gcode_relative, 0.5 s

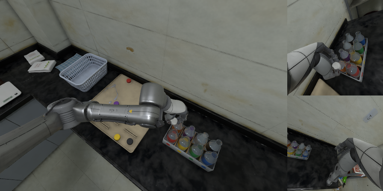R 631 -151 1206, 0 0 -100, 100 0 0, 104, tips 9 -10 133, 25 112 135, 7 113 135, -11 113 131. L 708 210 923, 0 -2 -100, -92 39 0, 25, tips 15 -28 134, 26 -67 135, 7 -71 135, -11 -47 60. Base. Camera 451 71 1470, 33 50 -80, 81 -58 -3

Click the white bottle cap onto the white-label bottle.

T1 G91 G1 X0.0 Y-0.7 Z-0.1
T2 G91 G1 X60.4 Y-95.5 Z16.6 A-0.4 B-0.7 C-1.3 S10.6
T2 M100 (thumb) 0.0 0.0 1.0
